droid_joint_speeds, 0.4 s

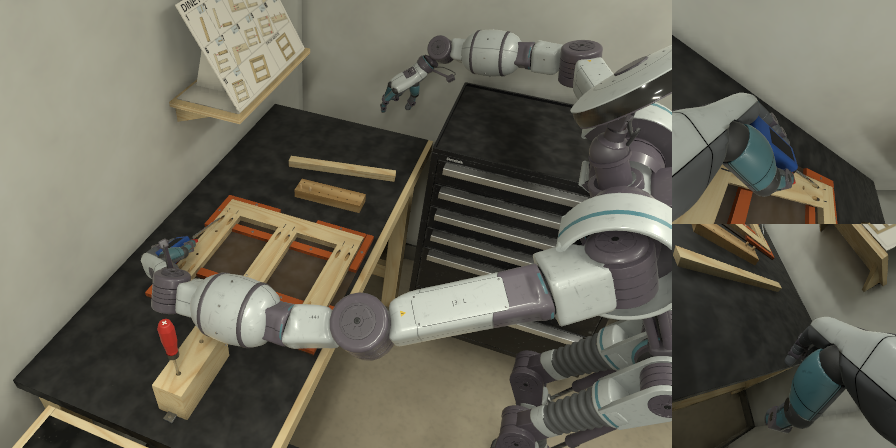R joints 103 77 -87 71 123 -46 -71, 758 -686 82, 23 -12 -97, 72 69 9, 51, tips 21 8 153, 22 104 153, 8 55 93. L joints 93 27 -56 32 121 -50 25, 1045 225 92, 5 -97 -26, -90 -15 40, 35, tips 16 -30 153, 29 -85 155, 7 -86 154. Torso joints 443. Base. Camera 281 1100 1154, 27 -70 -66, -92 -38 3

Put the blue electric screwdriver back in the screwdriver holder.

[0.16, -0.03, -0.16, 0.48, -0.41, 0.21, 0.61, 0.77, 0.007, 0.030, -0.048, 0.009, -0.034, -0.036, 0.000, 0.000, 0.000, 0.21, 0.49, -0.40, 0.84, -0.37, 0.11, 0.56, 0.83, 0.000, 0.000, 0.000, 0.000, 0.000, 0.000, 0.000, 0.000, 0.000, 0.002, 0.000, 0.002, 0.005]
